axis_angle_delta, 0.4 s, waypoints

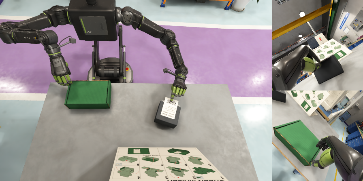R 486 -96 949, 1 2 -100, 96 27 2, 52, tips 15 13 125, 21 80 126, 4 80 126, -12 81 122, -28 83 109. L 589 477 878, 85 -32 -41, -39 14 -91, 0, tips 15 -41 124, 16 -53 125, 6 -44 68, -10 -40 60, -21 -39 54. Base. Camera 939 256 1657, -46 2 -89, 1 100 2

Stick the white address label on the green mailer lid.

right position: 0.0 0.0 0.0; rotation: 0.98 -0.20 -0.08 0.1; gripper: 5.2; thumb: 0.0 0.0 0.0; index: 0.0 0.0 0.0; middle: 0.0 0.0 0.0; ring: 0.0 0.0 0.0; little: 0.0 0.0 0.0
left position: 0.4 -0.1 2.6; rotation: 0.74 0.59 -0.33 0.1; thumb: 0.1 -0.8 -0.3; index: 0.2 0.9 -0.4; middle: 0.0 0.0 -0.4; ring: -0.1 -0.2 -0.3; little: 0.0 -0.1 -0.2
base: 0.0 0.0 0.0
